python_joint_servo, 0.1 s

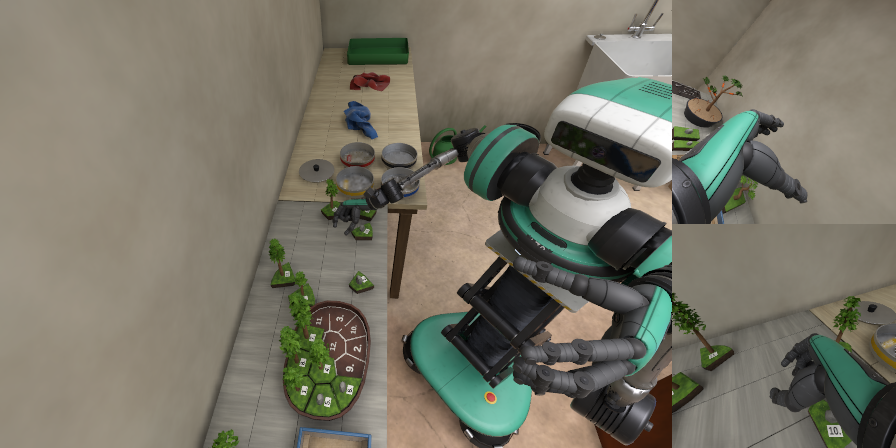R joints -53 39 38 131 11 -50 112, 345 -499 103, 63 14 -76, 20 -98 -1, 23, tips 15 20 125, 15 74 126, 6 43 74, -10 40 66, -21 39 59. L joints 71 12 -6 116 23 -86 93, 524 130 681, 61 -79 -2, -79 -60 -13, 96, tips 15 12 123, 21 -106 124, 4 -106 125, -13 -107 122, -28 -104 102. Torso joints 296. Base. Camera 763 171 1001, -34 -58 -74, -83 56 -5
right.servo_j([-0.922, 0.677, 0.669, 2.287, 0.190, -0.877, 1.952])
right.gripper.move(0.023)
right.move_thumb(0.015, 0.020, 0.125)
right.move_index(0.015, 0.074, 0.126)
right.move_middle(0.006, 0.043, 0.074)
right.move_ring(-0.010, 0.040, 0.066)
right.move_little(-0.021, 0.039, 0.059)
left.servo_j([1.244, 0.205, -0.100, 2.030, 0.407, -1.494, 1.632])
left.gripper.move(0.096)
left.move_thumb(0.015, 0.012, 0.123)
left.move_index(0.021, -0.106, 0.124)
left.move_middle(0.004, -0.106, 0.125)
left.move_ring(-0.013, -0.107, 0.122)
left.move_little(-0.028, -0.104, 0.102)
torso.move(0.296)
base.move(0.000, 0.000, 0.000)

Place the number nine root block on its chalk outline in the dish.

right.servo_j([-0.987, 0.513, 0.810, 2.273, 0.349, -0.755, 1.719])
right.move_index(0.015, 0.073, 0.126)
right.move_middle(0.006, 0.043, 0.075)
left.servo_j([1.245, 0.205, -0.101, 2.029, 0.406, -1.496, 1.633])
